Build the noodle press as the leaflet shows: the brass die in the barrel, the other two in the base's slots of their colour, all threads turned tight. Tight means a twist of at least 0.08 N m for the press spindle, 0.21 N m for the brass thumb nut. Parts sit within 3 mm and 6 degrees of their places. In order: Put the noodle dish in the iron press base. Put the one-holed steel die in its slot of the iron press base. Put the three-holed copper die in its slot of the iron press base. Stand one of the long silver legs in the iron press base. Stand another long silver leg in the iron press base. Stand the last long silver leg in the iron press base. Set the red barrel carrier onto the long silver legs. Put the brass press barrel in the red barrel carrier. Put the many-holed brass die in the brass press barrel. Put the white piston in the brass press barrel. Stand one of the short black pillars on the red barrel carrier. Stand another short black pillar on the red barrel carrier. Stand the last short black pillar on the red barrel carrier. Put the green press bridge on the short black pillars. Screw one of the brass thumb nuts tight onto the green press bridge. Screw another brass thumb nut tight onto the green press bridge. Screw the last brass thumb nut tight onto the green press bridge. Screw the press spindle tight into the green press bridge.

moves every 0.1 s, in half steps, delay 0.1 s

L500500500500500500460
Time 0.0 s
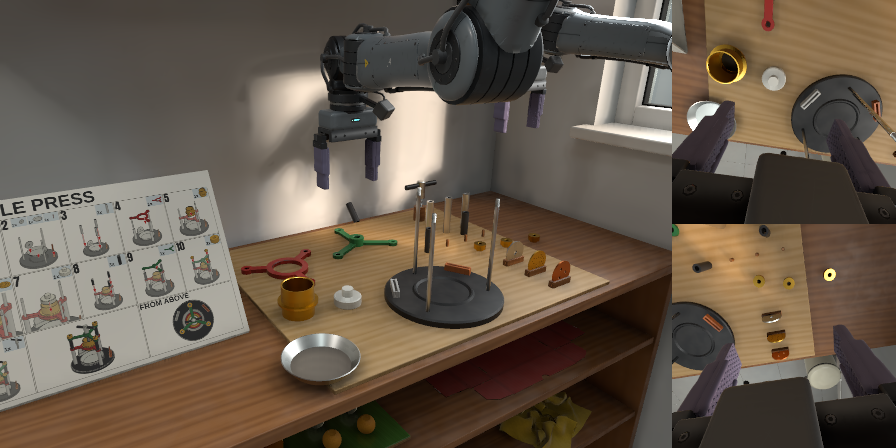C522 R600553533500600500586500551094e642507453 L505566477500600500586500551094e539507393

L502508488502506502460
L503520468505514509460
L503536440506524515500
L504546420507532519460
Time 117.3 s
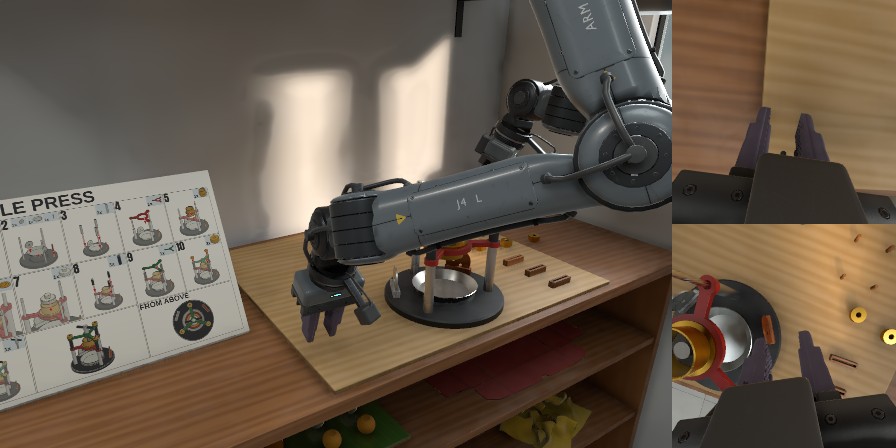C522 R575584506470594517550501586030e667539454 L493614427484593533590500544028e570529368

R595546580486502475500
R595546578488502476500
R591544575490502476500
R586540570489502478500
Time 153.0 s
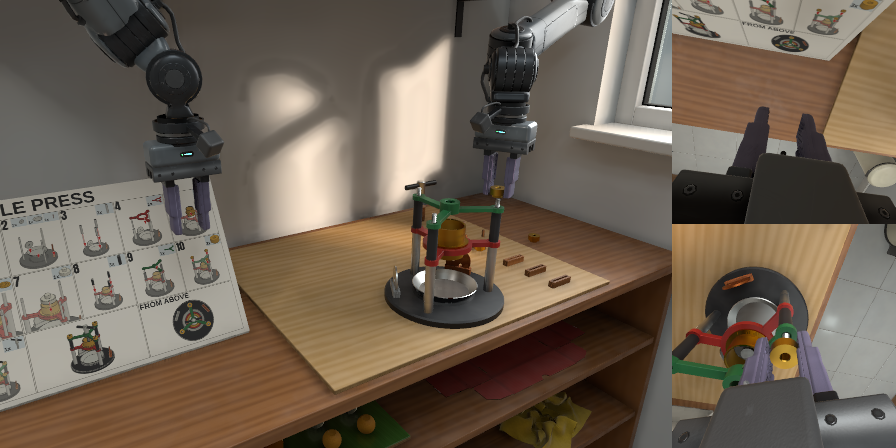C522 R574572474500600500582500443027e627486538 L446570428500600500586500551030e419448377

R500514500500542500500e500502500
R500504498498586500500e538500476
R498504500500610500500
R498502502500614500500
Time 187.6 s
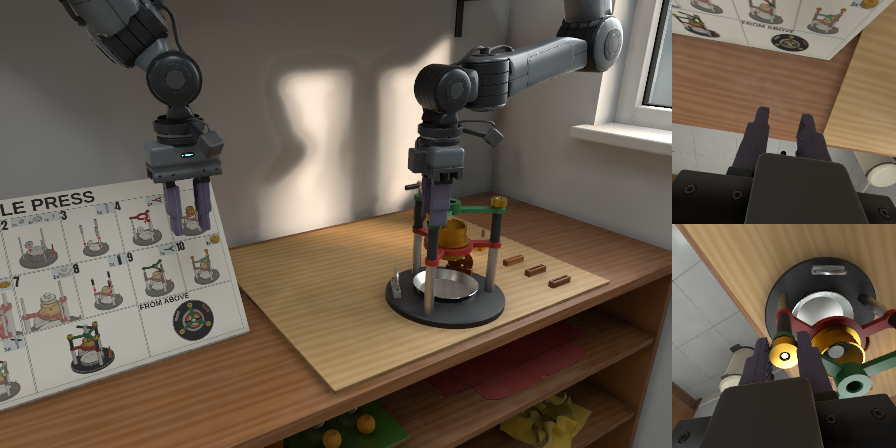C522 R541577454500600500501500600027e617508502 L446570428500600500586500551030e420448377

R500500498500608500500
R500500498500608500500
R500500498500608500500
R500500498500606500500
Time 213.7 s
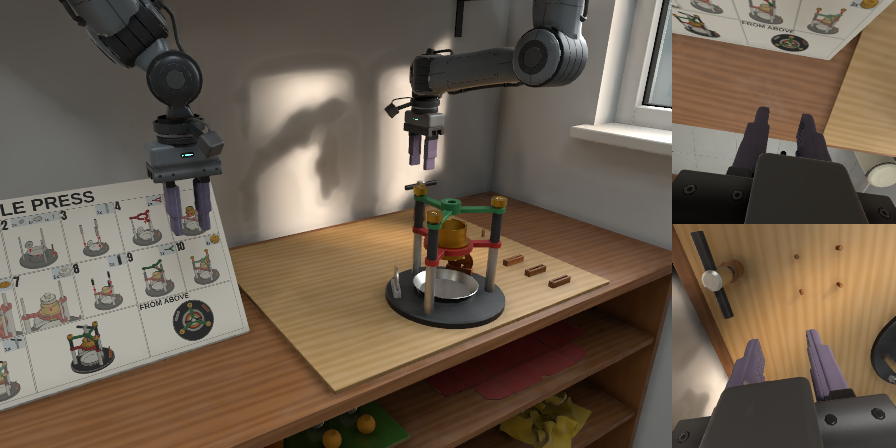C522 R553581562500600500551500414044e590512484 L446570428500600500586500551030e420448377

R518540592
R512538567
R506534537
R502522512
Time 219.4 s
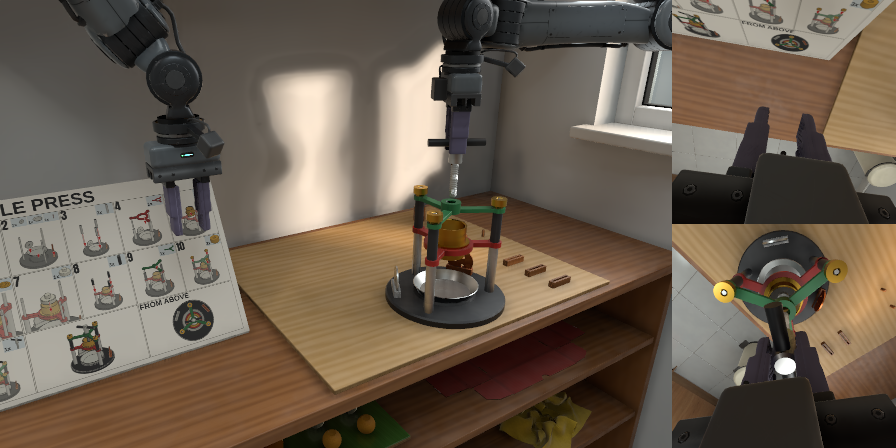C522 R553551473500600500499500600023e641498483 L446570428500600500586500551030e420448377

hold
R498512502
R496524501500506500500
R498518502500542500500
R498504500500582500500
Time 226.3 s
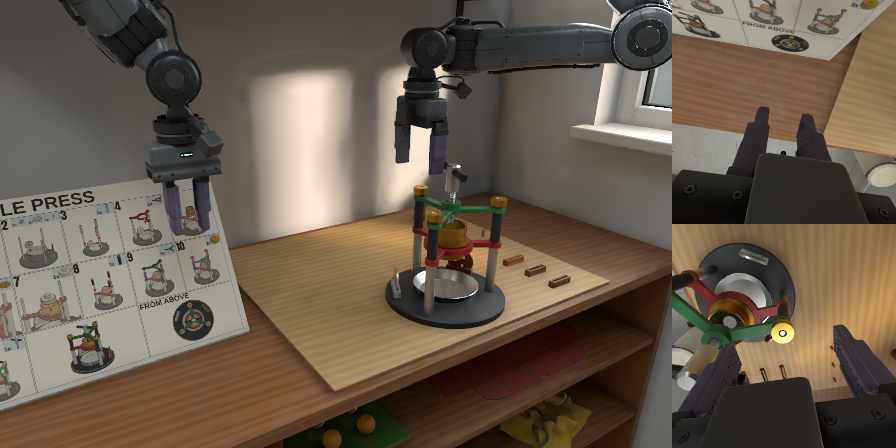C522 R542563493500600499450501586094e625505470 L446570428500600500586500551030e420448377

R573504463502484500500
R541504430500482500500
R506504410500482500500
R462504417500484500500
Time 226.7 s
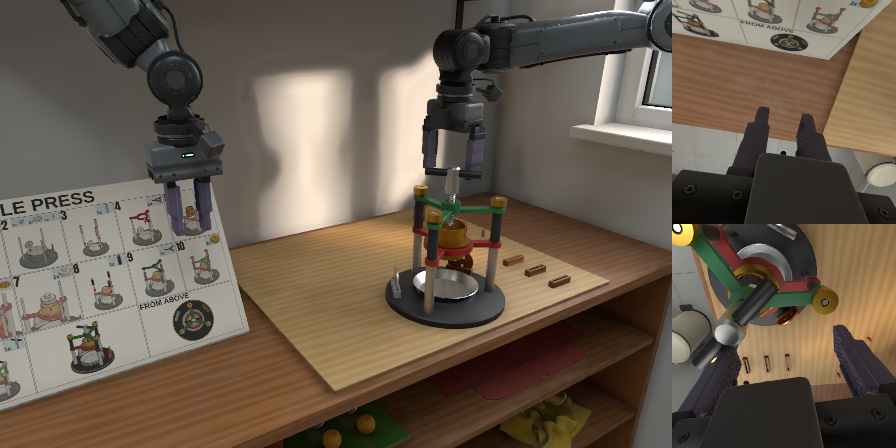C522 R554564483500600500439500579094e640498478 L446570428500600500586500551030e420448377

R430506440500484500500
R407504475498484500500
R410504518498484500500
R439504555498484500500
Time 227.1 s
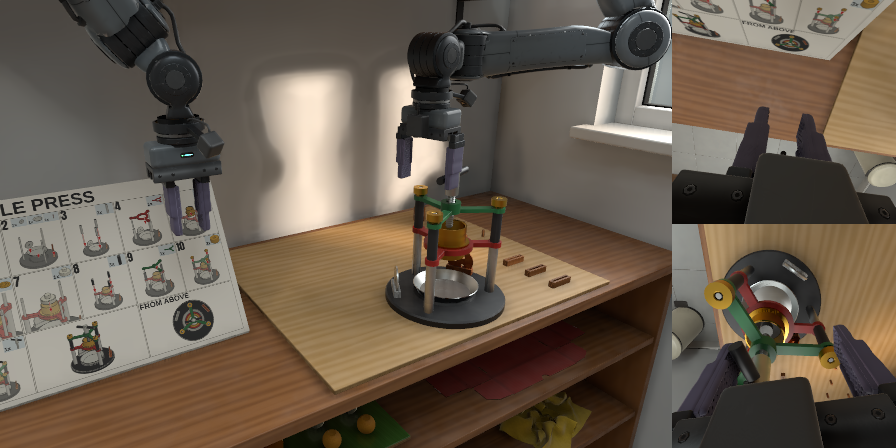C522 R539565474500600500430500571094e627505485 L446570428500600500586501551030e420448377

R473504579500484500500
R518504576500484502500
R556504557502484502500
R578504518502484500500
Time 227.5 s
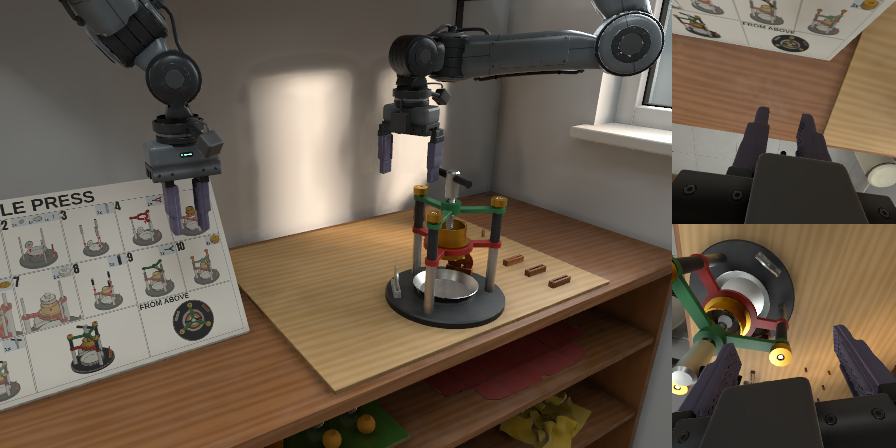C522 R536566489500600499421500562094e620507474 L446570428500600500586500551030e420448377

R580504478502484500500
R556504438500484500500
R526504413500482498500
R480504410500484500500
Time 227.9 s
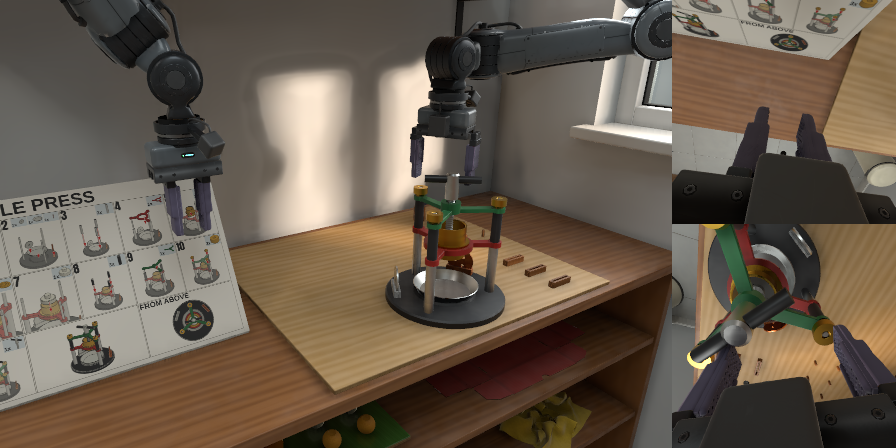C522 R551567482500600500414500551094e635501482 L447570428500600500586500551030e420448377

R449506423500484500500
R440504454498488500500
R456502485498492500500
R501500506
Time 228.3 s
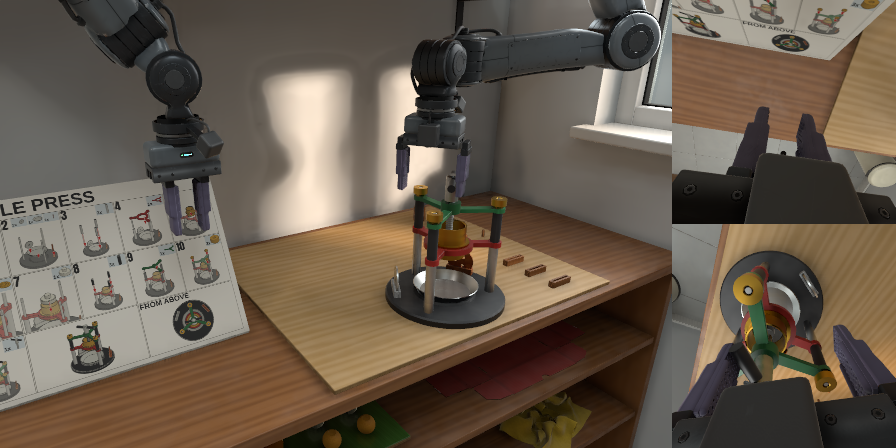C522 R541568469500600500409500542094e626506489 L446570428500600500586501551030e420448377

R542500519
R561500522
R558500519
R533500511
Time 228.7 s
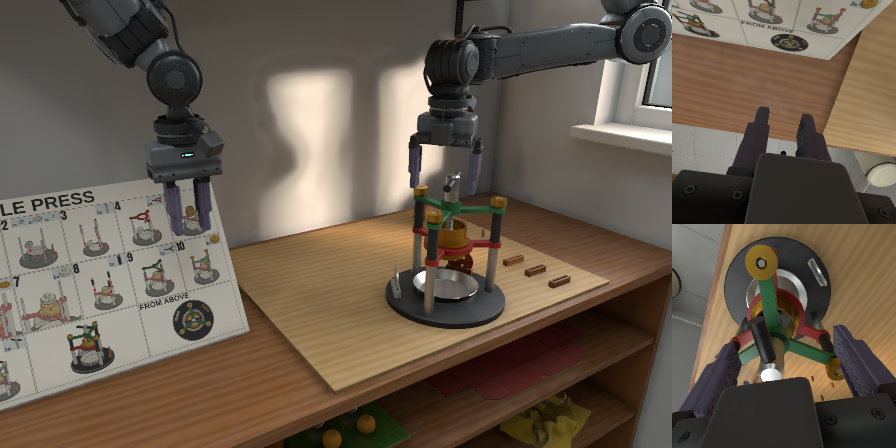C522 R550568472500600500409500541094e631503491 L446570428500600500586500551030e420448377

R511500506
hold
hold
R498500500500500500460
R498500500500500500460
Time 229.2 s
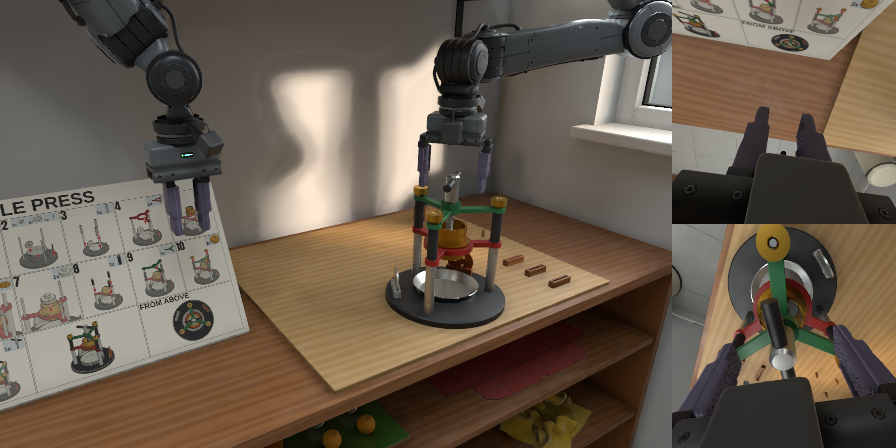C522 R553568474500600500409500541094e635501494 L446570428500600500586500551030e420448377

R500500500500500500460
hold
hold
R500500500500500500460
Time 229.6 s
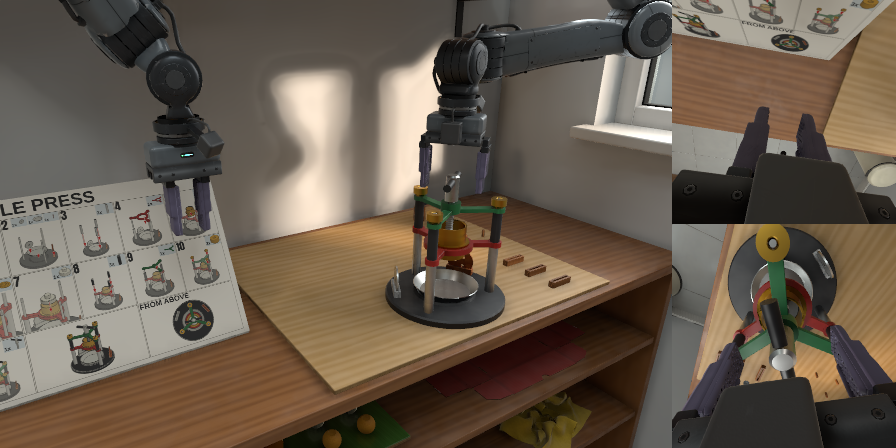C522 R552568474500600500409500541081e635501494 L446570428500600500586500551030e420448377

R500500500500500500460
R500500500500500500460
R500500500500500500460
R500500500500500500460
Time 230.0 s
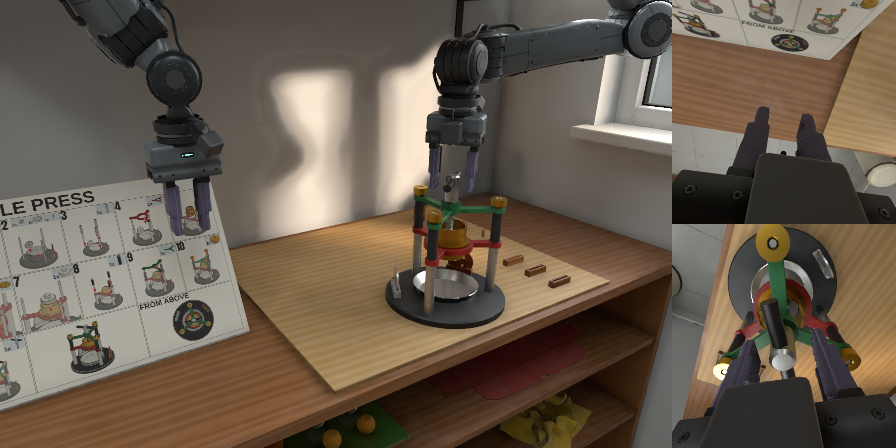C522 R552568474500600500409500541039e635501494 L446570428500600500586500551030e420448377

R500500500500500500469
hold
R498500502500506500500
R498500502500536500500
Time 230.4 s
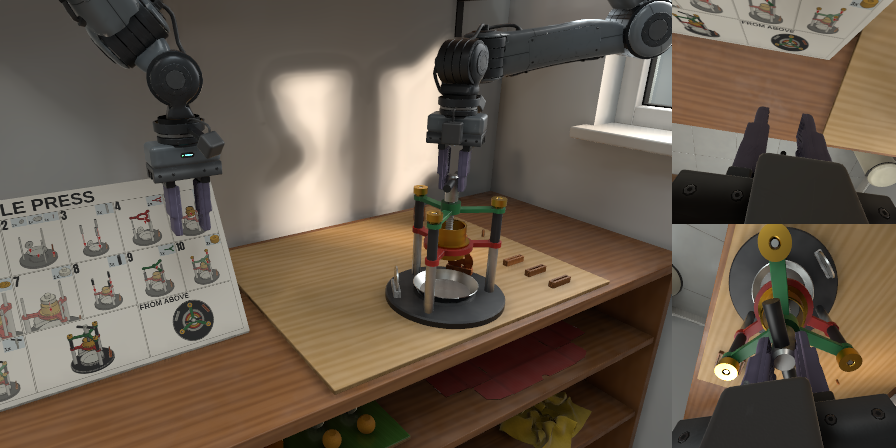C522 R553568473500600500409500541023e635501494 L446570428500600500586500551030e420448377

R498500502500570500500
R498500502500584500500
R496500501500588500500
R496500501500588500500
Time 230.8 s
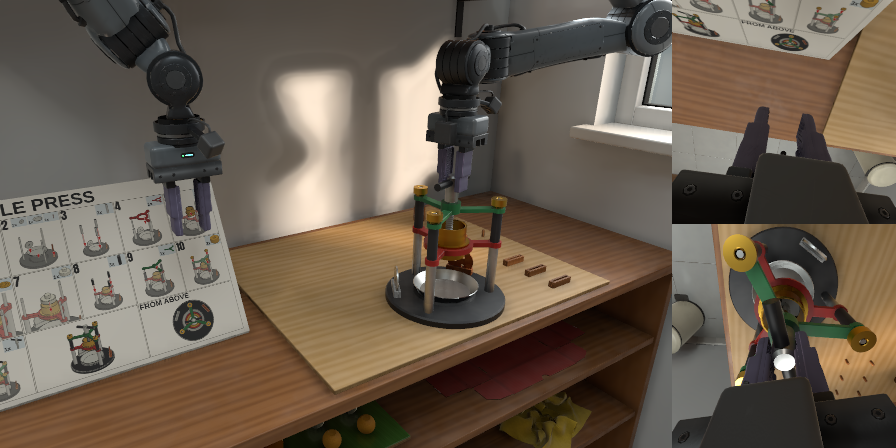C522 R553568473500600500434500576023e637500496 L446570428500600500586500551030e420448377

R496500501500588500500
R496500501500588500500
R496500501500582500500
R495500503500552500500
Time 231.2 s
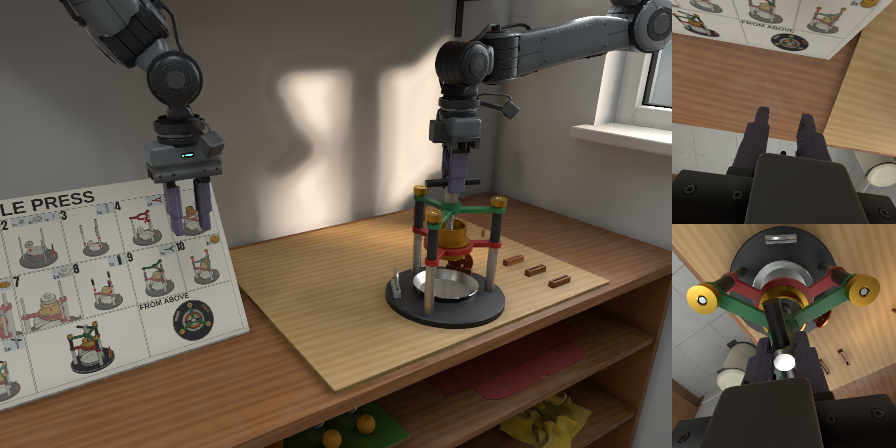C522 R553569473500600500495500600023e638499499 L446570428500600500586500551030e420448377

R497500504500520500500
hold
hold
R500500502500502500521
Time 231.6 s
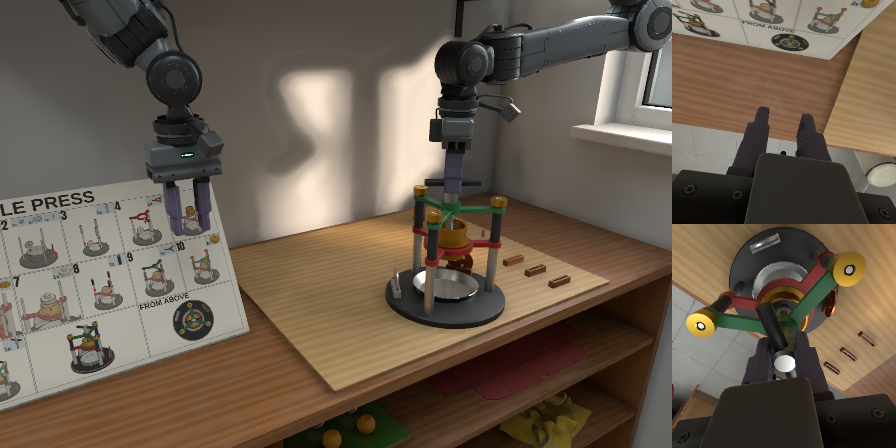C522 R553569473500600500518500598023e638499499 L446570428500600500586500551030e419448377

hold
hold
hold
R500500500
hold
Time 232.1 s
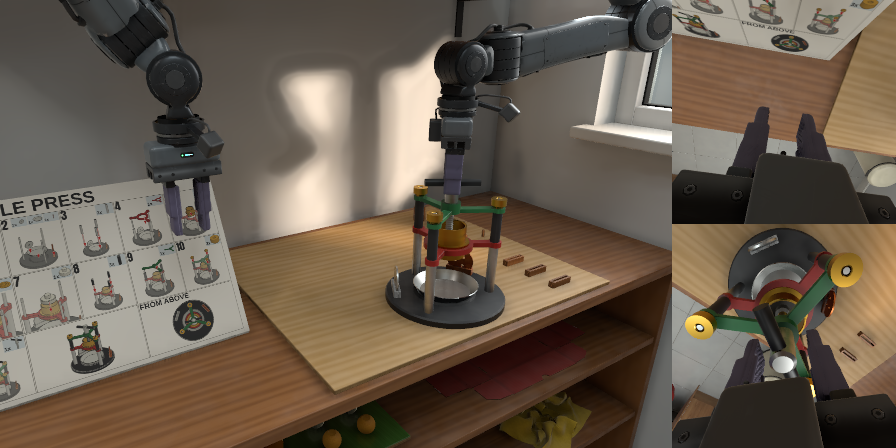C522 R552569474500600500518500598044e638498499 L446570428500600500586500551030e420448377

R500486500
R500460500e509498483
R506440491500510500500e512496488
R514432476500528500500e509492509
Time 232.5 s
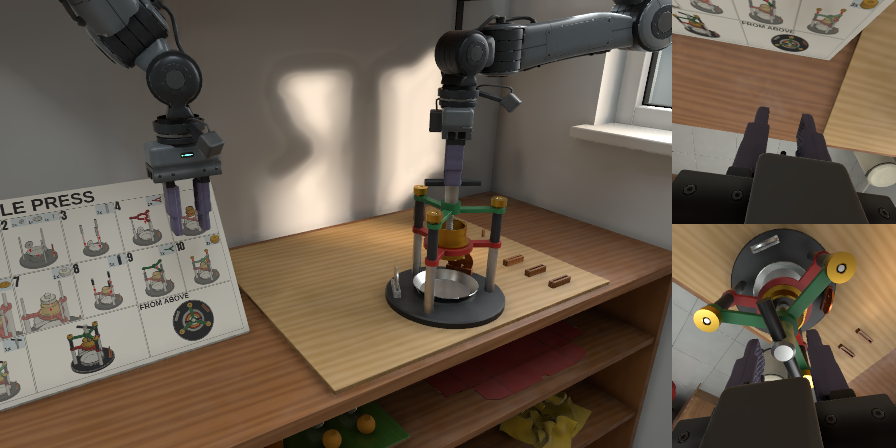C522 R552563473500600500519500598044e639498497 L446570428500600500586500551030e419448377

R528442454500540500500e498492540
R542466428500546500500e480498564
R552486413500548498500
R555498407500550498500
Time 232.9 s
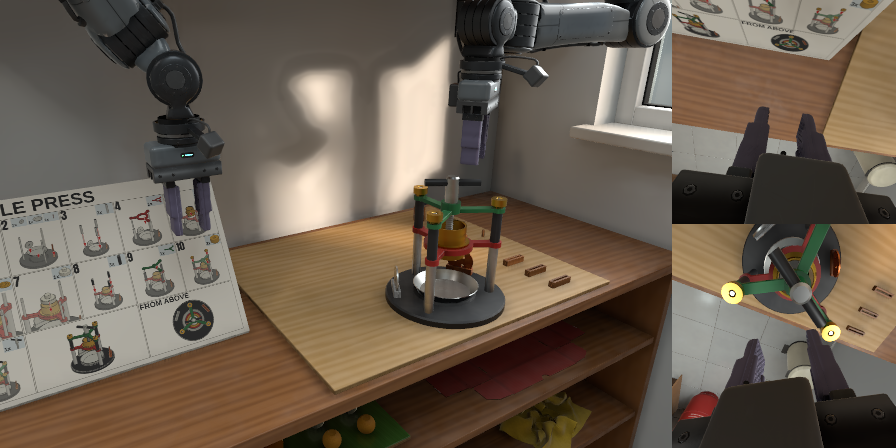C522 R560552461500600500548500588044e638497505 L446570428500600500586500551030e420448377

R553506407500550500500
R544514426498542500500
R533516446498530500500
R519512469498516498500
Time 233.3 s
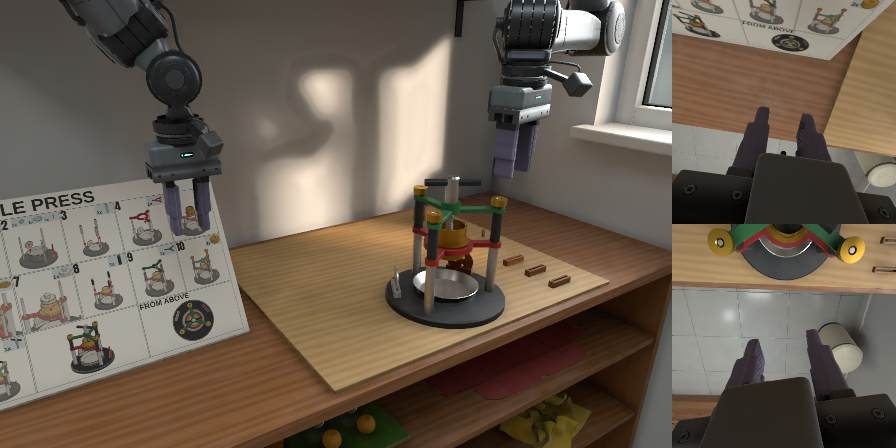C522 R570554444500600501574500567044e625501515 L446570428500600500586500551030e419448377

hold
hold
hold
hold
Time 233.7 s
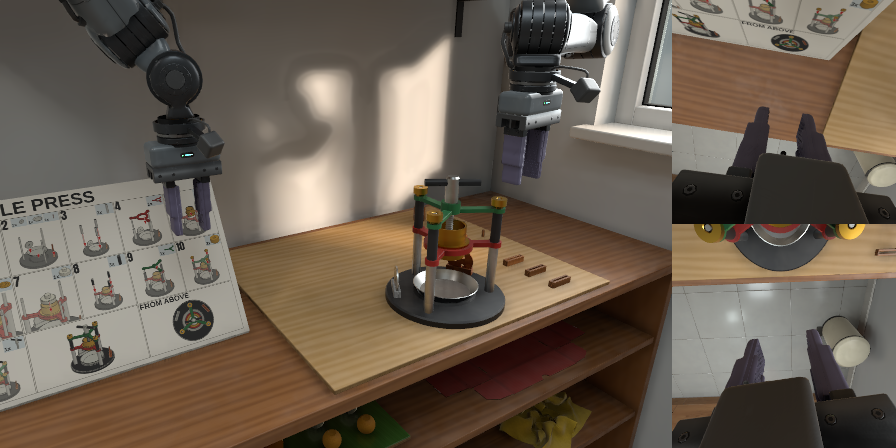C522 R572555441500600500577500564044e622502515 L446570428500600500586500551030e419448377

hold
hold
hold
hold
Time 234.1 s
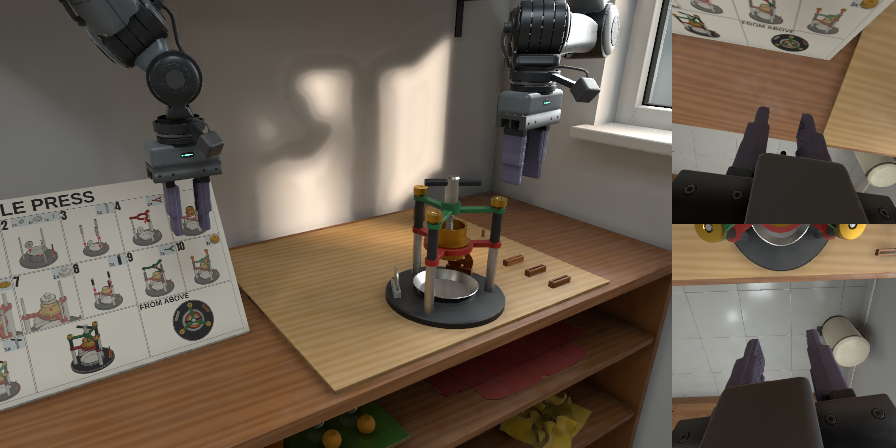C522 R572555441500600500577500564044e622502514 L446570428500600500586500551030e419448377

hold
hold
hold
hold
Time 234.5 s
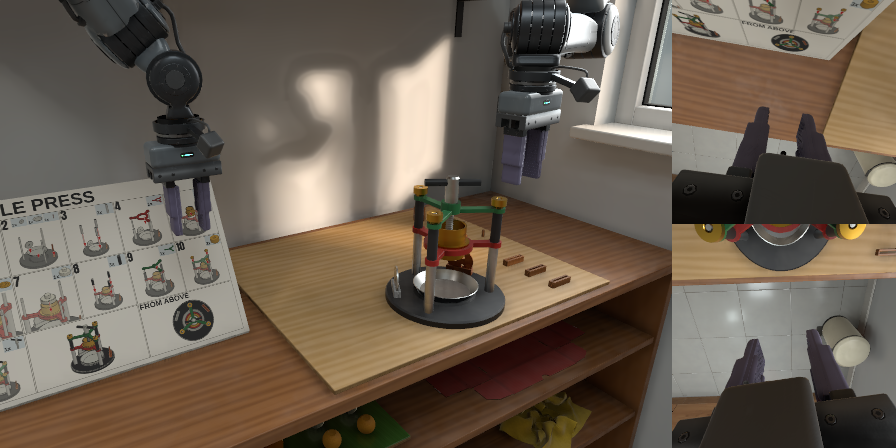C522 R572555441500600500577500564044e622502514 L446570428500600500586500551030e419448377

done
